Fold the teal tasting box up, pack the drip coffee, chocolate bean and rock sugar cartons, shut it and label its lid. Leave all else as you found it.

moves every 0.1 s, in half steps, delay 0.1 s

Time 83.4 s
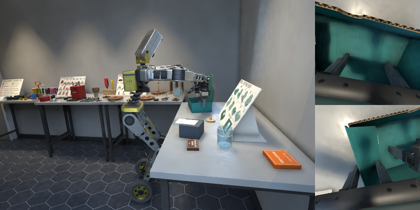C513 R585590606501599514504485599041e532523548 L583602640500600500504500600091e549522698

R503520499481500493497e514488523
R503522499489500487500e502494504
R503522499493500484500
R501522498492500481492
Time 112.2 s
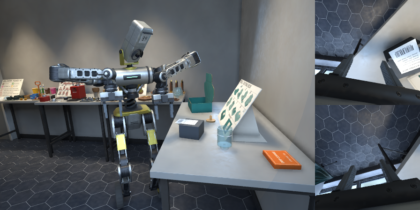C513 R437566476504598483597500522062e366508502 L503575483504599484597500523070e553500545

B569496436
B567496438
B564496441
B560497444
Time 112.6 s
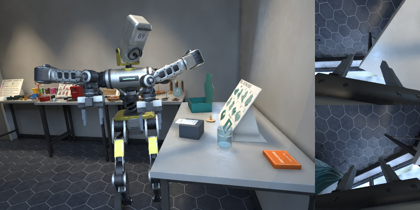C513 R419566450500598483600500503062e354508489 L485575445501599483600500504070e546500494

B556498448
B552498452
B547498456
B542498461
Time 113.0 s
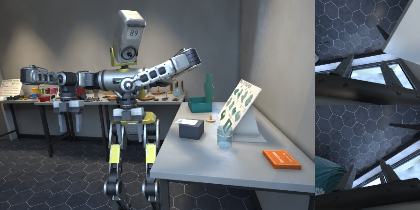C513 R402566432498598483599500487062e343508481 L466575417498599483599500488070e533500455

B536499467
L502500501 B530500473
R502498501 B523500478
B517500484
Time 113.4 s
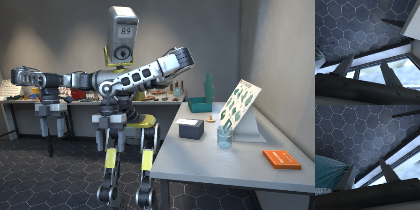C513 R389566423496598483598500478062e335508477 L452575401497599483598500479070e521500431

R503500499 B510500491
R503500499 L502500501
hold
hold
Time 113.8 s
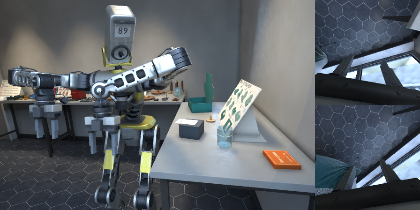C513 R387566421496598483597500476062e333508475 L448575398496599483597500476070e517500424

hold
L503500499
L518500501
L536500503500500500506
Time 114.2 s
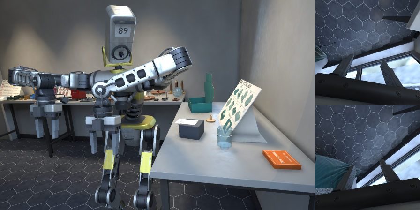C513 R387566421496598483597500476062e333508475 L449575398496599483597500476070e518500424

L562500505
L587500506500500500504
L603502508500498500500e594506542
L609502509500498500505e595510552
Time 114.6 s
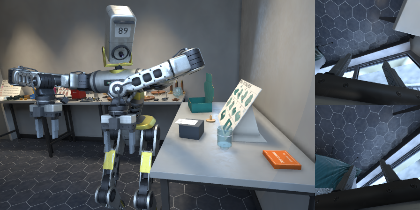C513 R387566421496598483597500476062e333508475 L465575399496598483597500476080e531501428

L609500509e592520560
L610502508501498498505e589530565
L610502508e582536570
L609502509501500498505e576544576
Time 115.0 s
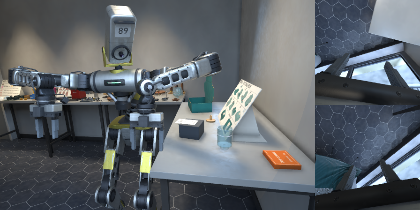C513 R387566421496598483597500476062e333508475 L489575401496598483597500478090e551506442

L609502509
L610502508500498500504
L610500508
L610500508501498498505
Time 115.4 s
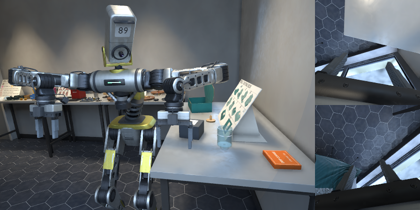C513 R387566421496598483597500476062e333508475 L513575404495598483598501478099e566516460

L610502508
L610502508499498497504
L610500508e511546560
L610500508e505542550
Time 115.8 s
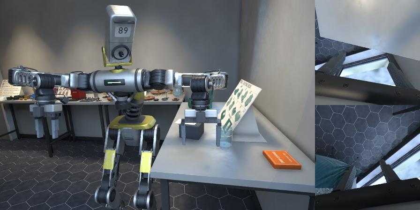C513 R387566421496598483597500476062e333508475 L537576406496598483598500479108e572527477

L609502505500498500500e501534540
L608502506
L610502508
L610500508
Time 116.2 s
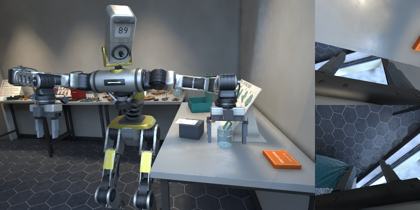C513 R387566421496598483597500476062e333508475 L561576408496598483598501480108e573534487

L610500508
L610500508501498498500e500500500
L610500508e499502490
L609500505
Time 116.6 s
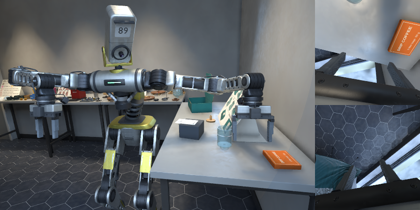C513 R387566421496598483597500476062e333508475 L585576410496599484598501480108e573535489

L605500504
L596498504499498497500
L573498502
L548498501
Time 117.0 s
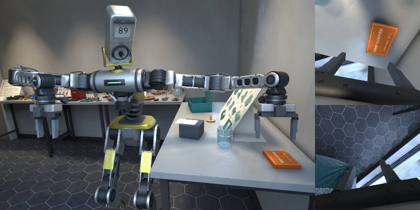C513 R387566421496598483597500476062e333508475 L607576412496599483598501481108e573532484

L524498498
hold
hold
hold
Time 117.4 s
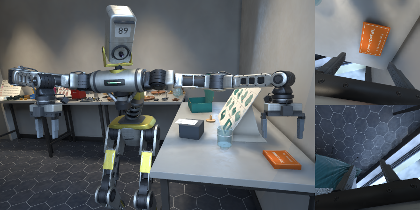C513 R387566421496598483597500476062e333508475 L612576412497599483598500481108e573529481

L504512505505498499500
L508528510510498499500
L515542514517498499500
L517552517521496496500
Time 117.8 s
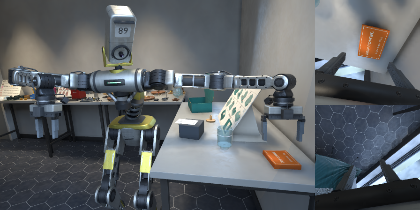C513 R387566421496598483597500476062e333508475 L613581414497599489598501482108e573529480

L514560515516496496500
L508564510511498497500
L504554505
L502542501
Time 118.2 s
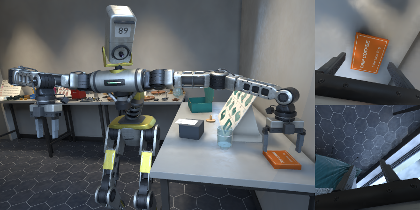C513 R387566421496598483597500476062e333508475 L616594417500600500599500484108e571525473

L500540500
L501540498
L502526501
hold
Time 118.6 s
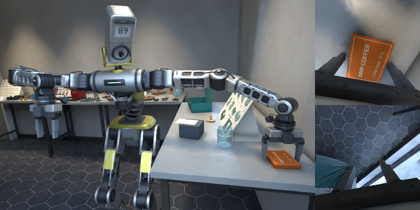C513 R387566421496598483597500476062e333508475 L616602417500600500599500484108e570525468

L500500500
L498500499500500500460
L500500500500500500460
L500500500500500500460
